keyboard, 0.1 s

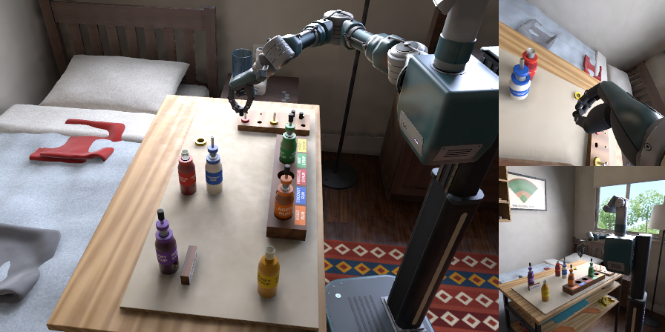R -13 707 1162, 1 100 0, -95 1 30, 7, tips 15 36 124, 23 58 125, 6 58 125, -10 42 56, -22 42 51. Base. Camera 934, 1 63 78, 100 -2 0

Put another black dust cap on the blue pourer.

> a11 r7 s19 q1 x7
